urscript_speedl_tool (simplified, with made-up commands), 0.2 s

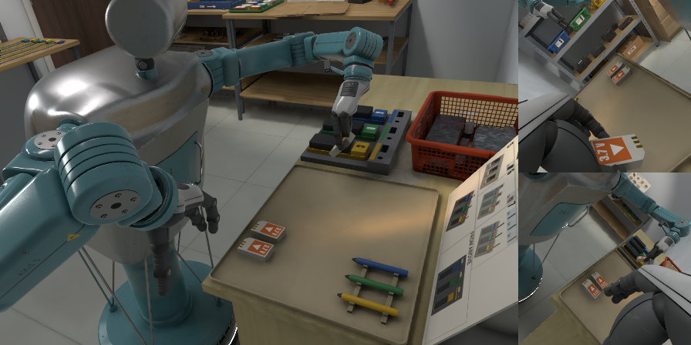R -132 366 389, -1 100 0, 33 0 95, 96, tips 15 -12 123, 21 106 124, 4 106 125. L 160 454 827, 2 100 -5, 43 4 90, 19, tips 15 -24 124, 15 -72 125, 6 -45 63. Base. Camera 1317, -5 54 84, 100 9 0

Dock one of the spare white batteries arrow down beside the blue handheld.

right: speedl(in_tool([0.000, 0.000, 0.000, 0.00, 0.00, 0.00]), a=5)
right: rq_move(0)
right: set_thumb([0.000, 0.000, 0.000])
right: set_index([0.000, 0.000, 0.000])
right: set_middle([0.000, 0.000, 0.000])
left: speedl(in_tool([-0.049, 0.229, -0.015, 0.00, -0.50, 0.00]), a=5)
left: rq_move(244)
left: set_thumb([0.000, 0.000, 0.000])
left: set_index([0.000, 0.000, 0.000])
left: set_middle([0.000, 0.000, 0.000])
set_base([0.000, 0.000, 0.00])
